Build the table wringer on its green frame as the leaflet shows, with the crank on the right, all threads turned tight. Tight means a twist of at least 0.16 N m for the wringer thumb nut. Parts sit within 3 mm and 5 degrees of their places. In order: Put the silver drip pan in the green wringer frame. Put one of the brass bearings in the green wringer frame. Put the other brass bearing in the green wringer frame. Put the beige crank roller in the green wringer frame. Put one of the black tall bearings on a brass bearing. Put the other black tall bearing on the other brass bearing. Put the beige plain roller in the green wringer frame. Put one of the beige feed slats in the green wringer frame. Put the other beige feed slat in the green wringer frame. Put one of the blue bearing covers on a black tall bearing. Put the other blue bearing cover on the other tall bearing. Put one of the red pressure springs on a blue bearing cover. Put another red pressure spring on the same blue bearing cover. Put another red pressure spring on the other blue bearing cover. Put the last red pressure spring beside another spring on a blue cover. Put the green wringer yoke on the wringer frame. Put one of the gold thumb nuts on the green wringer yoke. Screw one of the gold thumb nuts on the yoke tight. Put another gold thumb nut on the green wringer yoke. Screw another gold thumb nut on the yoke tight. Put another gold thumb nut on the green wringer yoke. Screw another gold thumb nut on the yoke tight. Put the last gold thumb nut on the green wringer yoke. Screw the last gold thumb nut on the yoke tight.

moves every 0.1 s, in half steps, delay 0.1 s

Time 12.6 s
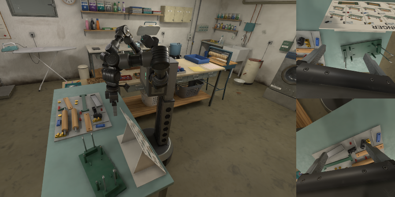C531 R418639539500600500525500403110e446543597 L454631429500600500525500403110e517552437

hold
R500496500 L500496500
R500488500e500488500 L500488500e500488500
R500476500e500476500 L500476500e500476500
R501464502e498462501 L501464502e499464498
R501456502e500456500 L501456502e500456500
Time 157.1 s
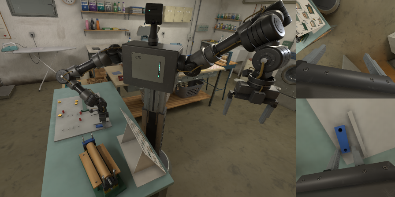C531 R418708476500600501477499597034e361606484 L590581354500600500594500465110e619502410

hold
R500500500498500501476
hold
hold
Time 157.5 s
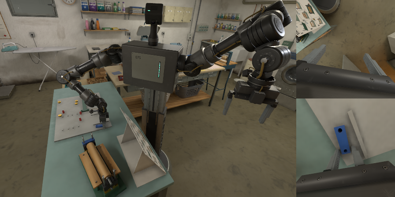C531 R418709476500600500476500597027e362606485 L590581354500600500594500465110e619502410

hold
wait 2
R503474495
R505450488
R513436467500498500500
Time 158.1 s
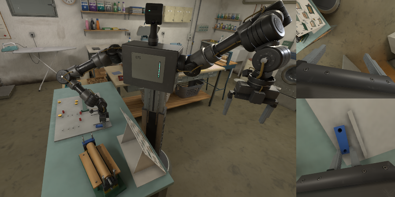C531 R418707476500600500477500597023e361606485 L590581354500600500594500465110e619502410

R523440445502494499500e518470405
R536440418502490499500e537466366
R543442400502488501500
R547442390501488502500
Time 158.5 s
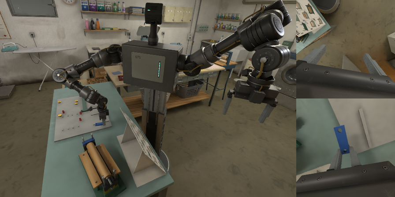C531 R422695466501600499473501596023e364600469 L590581355500600500594500465110e619502410

R549442390501488502500
R549442390500488500500
R549444390500488500500
R549446390500488500500
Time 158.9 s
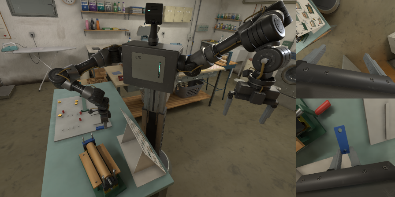C531 R431684444500600500466500594023e375590445 L590581354500600500594500465110e619502410

R550450387500488500500
R551456385500486500500e564450435
R551460383500486500500e564454441
R552464380498486501500e566462447
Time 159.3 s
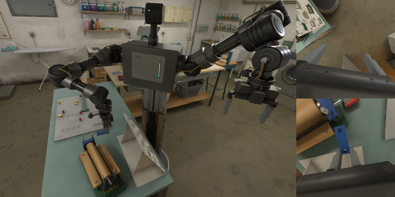C531 R441674422500600500458500591023e386580430 L590581354500600500594500465110e619502410

R552468380498488499500e573468449
R552472380498488499500
R552474380500488500500
R554472380500488500500
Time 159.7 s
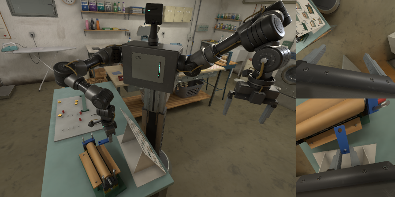C531 R451668399500600500450500586023e400573420 L590581354500600500594500465110e619503410

R553474382498488501500
R551474383498486501500
R547476392498488501500
R538482416498490501500
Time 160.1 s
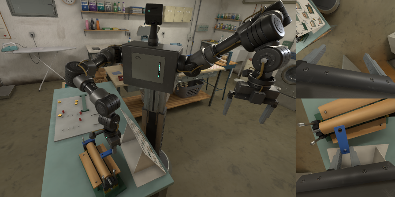C531 R461662375500600501442499582023e419569412 L590581354500600500594500465110e618503410

R524488441
R510494470
R501498489
hold
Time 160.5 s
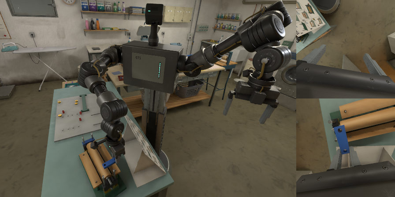C531 R467660362500600500439499579023e434568409 L590581354500600500594500465110e619503410

hold
R500500500500498500500
R500500500
hold
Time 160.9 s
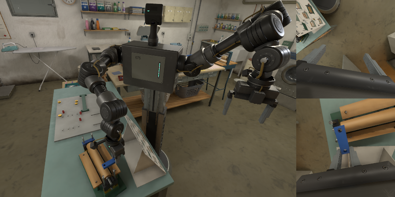C531 R467660362500600500439500579023e434568409 L590581354500600500594500465110e619503410

hold
hold
hold
R499500502
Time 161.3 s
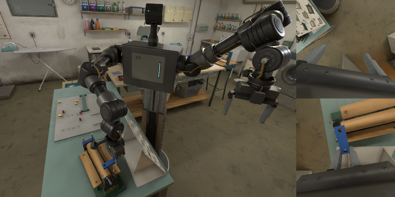C531 R467660362500600500438500579023e434568409 L590581354500600500594500465110e619503410

hold
hold
hold
R496500480
R494502460
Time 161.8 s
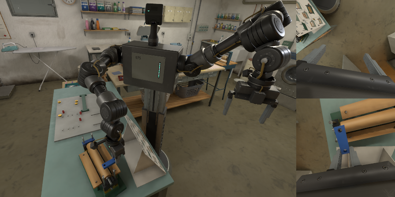C531 R467660362500600500438500579023e434568409 L590581354500600500594500465110e619503410

R495506456
R499514467
R499522484
R498528494
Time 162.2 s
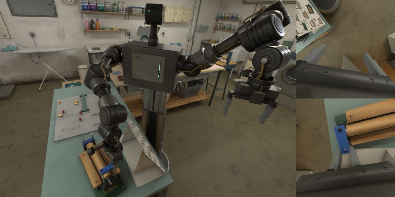C531 R466661355500600500438500579023e443571408 L590581354500600500594500465110e619503410

R498526499
R498520501
R500512500
R500504500500500500500
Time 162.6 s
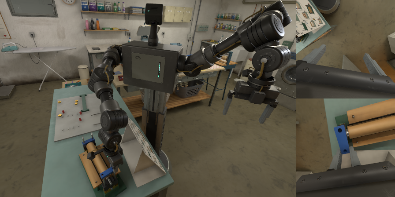C531 R466666354500600500438500579023e446575408 L590581354500600500594500465110e619503410

hold
hold
hold
R500520500
R500542500
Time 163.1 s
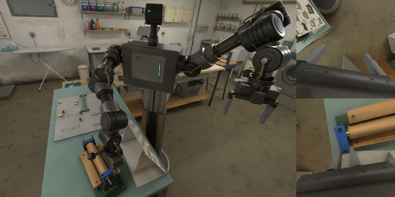C531 R466666354500600500438500579023e446575408 L590581354500600500594500465110e619503410

R500562500
R500564500
R500554500
R500534500
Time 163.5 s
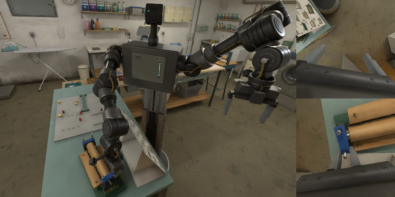C531 R466675354500600501438500579023e451584410 L590581354500600500594500465110e619503410

R500516500
hold
hold
hold
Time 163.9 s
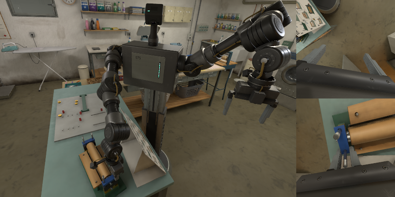C531 R466681354500600500438500579023e454588411 L590581354500600500594500465110e619503410

hold
hold
R500500500500500500510
R500500500500500500509
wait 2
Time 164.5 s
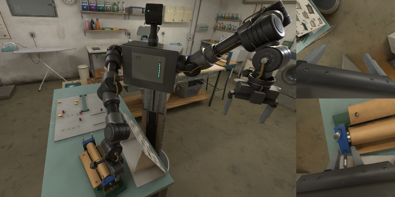C531 R466681354500600500438500579032e455588411 L590581354500600500594500465110e619503410

hold
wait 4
R498472501
R499442502
R495412504
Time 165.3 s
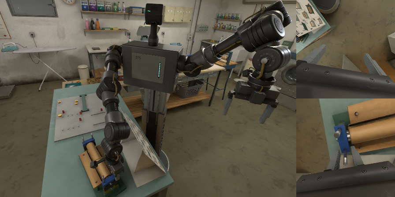C531 R466680354500600500438500579032e454587410 L590581354500600500594500465110e619503410

R491404513500500500495
R477418528502504499500e418426497
R464442546502510499500
R443470573502516499500e374456517
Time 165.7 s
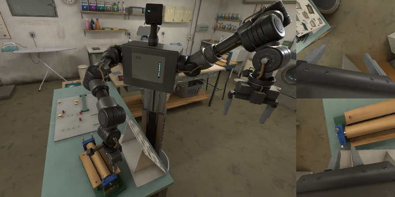C531 R463662357500600500439500580027e440572408 L590581354500600500594500465110e618503410

R427488593499520498500e355466531
R414500609501522498500
R413506616502522499500
R411504616502524499500
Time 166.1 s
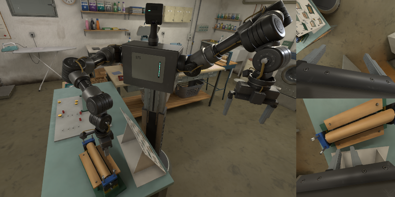C531 R450659375500600499450501587027e414565414 L590581354500600500594500465110e619502410

R414504617502524499500
R412504618502524499500
R412506618502522499500e394500579 Le500498500
R411506616502522499500
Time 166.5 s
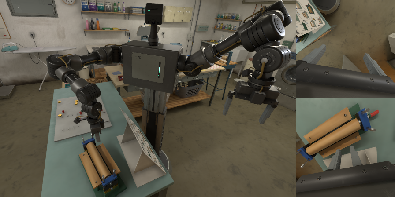C531 R433660397500600499464501593027e389566427 L590581354500600500594500465110e619502410

R413508616502524501500
R415516613502524501500
R416526611502522499500
R416538611502522499500
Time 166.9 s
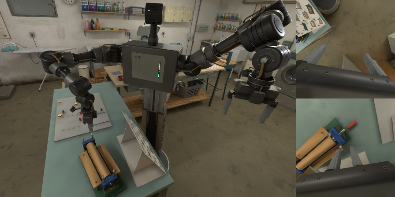C531 R416662420500600499479501598027e371567445 L590581354500600500594500465110e619502410

R419544607502520499500e435526619
R421552607502520499500e446536627
R422554603500520500500e453534635
R421558605500520500500
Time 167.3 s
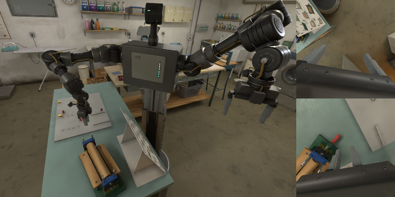C531 R400671441501600500493500600027e358573469 L590581354500600500594500465110e619502410

R422556603500520500500
R422556603501522502500
R422556603501522502500
R420556603500520500500
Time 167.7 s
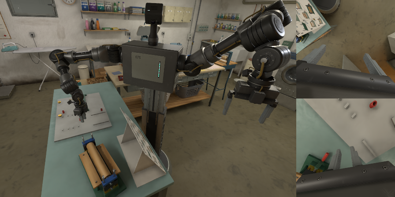C531 R385682461500600500507500600027e352578496 L590581354500600500594500465110e619502410

R422556603500520500500
R425554598498520501500
R429550592498518501500
R443540575500514500500
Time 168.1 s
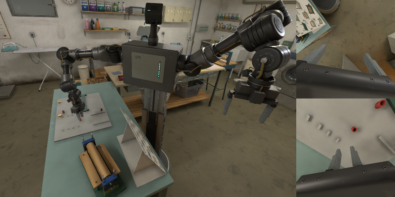C531 R370694481500600500521500598027e353578517 L590581355500600500594500465110e619502410

R459526552500510500500
R478514525
hold
hold
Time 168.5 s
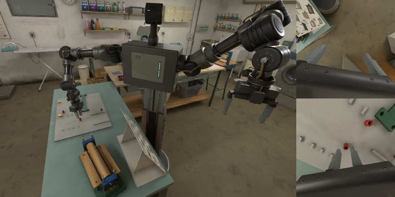C531 R363698490500600500527500596027e354577524 L590581354500600500594500465110e619502410

hold
hold
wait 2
R504500499
hold
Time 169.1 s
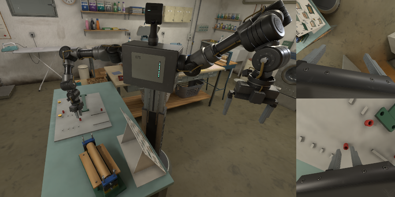C531 R363698490500600500527500596027e354577524 L590581354500600500594500465110e619502410

hold
hold
R499520502
R499540502
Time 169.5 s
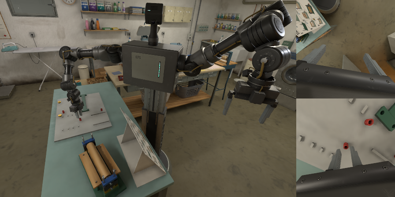C531 R363699490500600500527500596027e354577524 L590581354500600500594500465110e619502410

R499548502
R500538500
R500522500
hold
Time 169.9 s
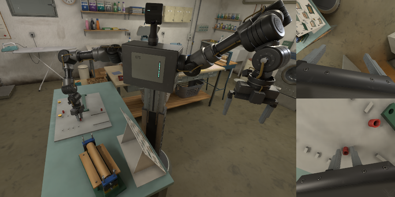C531 R363707490501600500527500596027e354582519 L590581354500600500594500465110e619502410

hold
R500500500501500502480
R500500500
R500500500500500500500
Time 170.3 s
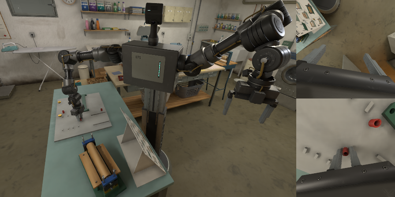C531 R363707490500600500527500596017e354582519 L590581355500600500594500465110e619502410

hold
hold
hold
R503474495
R511448486
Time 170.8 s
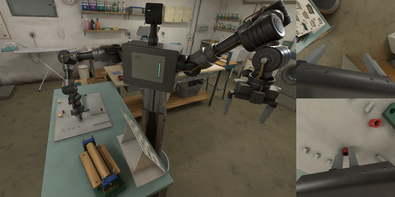C531 R363707490500600500527500596016e354582519 L590581354500600500594500465110e619502410

R525434463500496500500
R541436442500488500500
R557440416500484500500
R566440399500480500500
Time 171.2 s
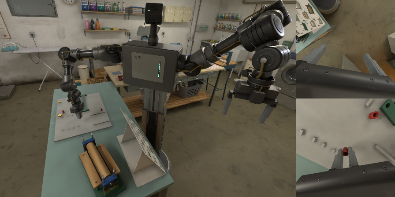C531 R367696484500600500524500597016e354578521 L590581355500600500594500465110e619502410

R572442391502480499500
R574442390502480499500e495504385
R574442392502480499500e500500375
R574440390500480500500e508490366
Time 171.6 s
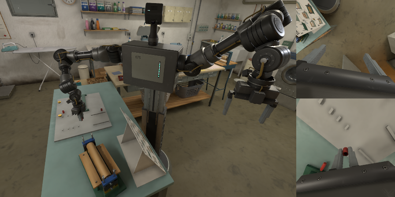C531 R379686467500600500512500599016e352580505 L590581354500600500594500465110e619502410

R574440392500480500500
R574442392500480500500
R574442390500480500500
R576442390500480500500e548454360
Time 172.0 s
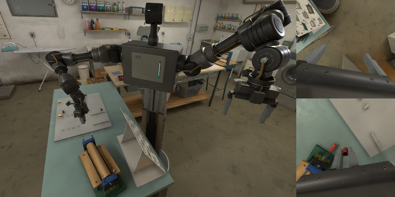C531 R395673443500600500497500600016e355577479 L590581354500600500594500465110e619502410

R576446390502480499500e556446366
R575452388500480500500e567454374
R579464387500480500500e574466384
R580474384500478500500e585460387
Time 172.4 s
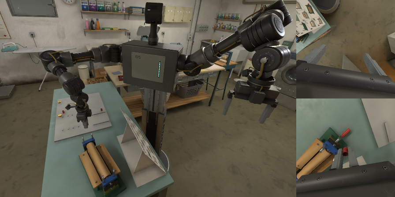C531 R410662421500600500483500599016e365569453 L590581354500600500594500465110e619502410

R580484382499478498500e591470398
R579492380498478499500e597484406
R580498382498478501500
R579496380498478501500
